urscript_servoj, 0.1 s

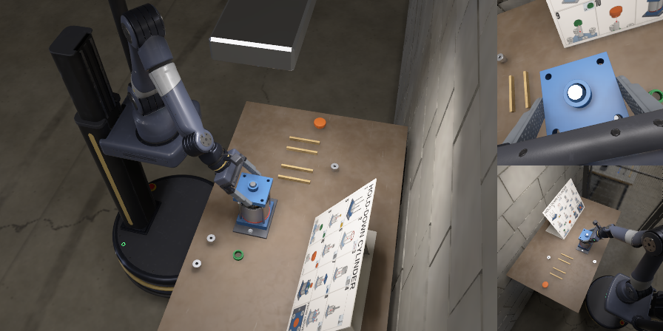R joints 41 26 108 66 28 84, 474 -230 155, 66 0 -75, 1 -100 1, 98. Torso joints 532. Base. Camera 755 -1036 1345, -21 58 -78, 96 27 -5
servoj([0.7122, 0.4495, 1.8884, 1.1450, 0.4954, 1.4588])
rq_move(28)
set_torso([0.532])
set_base([0.000, 0.000, 0.0000])

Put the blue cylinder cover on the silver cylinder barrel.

servoj([0.7127, 0.4597, 1.8945, 1.1770, 0.4900, 1.4238])
rq_move(61)
set_base([0.000, 0.000, -0.0001])
